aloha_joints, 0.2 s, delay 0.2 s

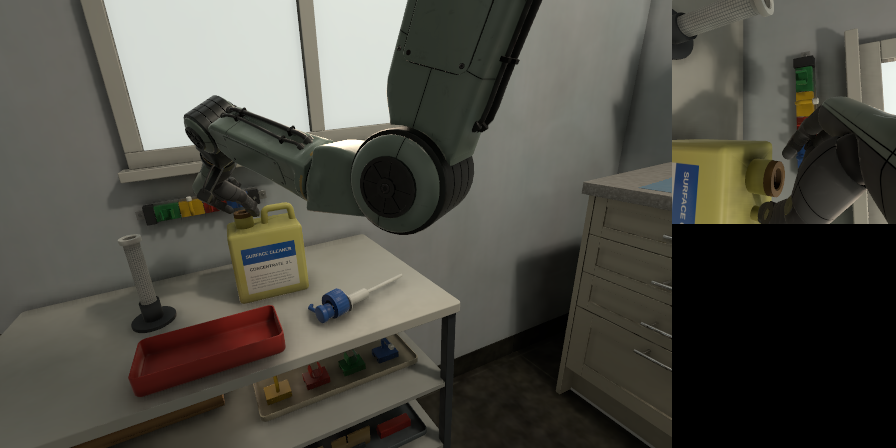R joints -9 12 95 -28 -62 -20, 692 -18 213, 20 -61 -77, 95 31 0, 38, tips 20 17 148, 20 96 149, 8 52 90, -13 48 80. Torso joints 814. Camera 2 300 414, 71 -62 -33, -68 -73 -8
[-0.154, 0.212, 1.653, -0.484, -1.085, -0.352, 0.33, 0.020, 0.017, 0.148, 0.020, 0.096, 0.149, 0.008, 0.052, 0.090, -0.013, 0.048, 0.080, 0.814]

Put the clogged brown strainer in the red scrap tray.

[-0.151, 0.211, 1.644, -0.484, -1.074, -0.350, 0.26, 0.020, 0.023, 0.148, 0.020, 0.091, 0.149, 0.008, 0.052, 0.090, -0.013, 0.048, 0.080, 0.814]
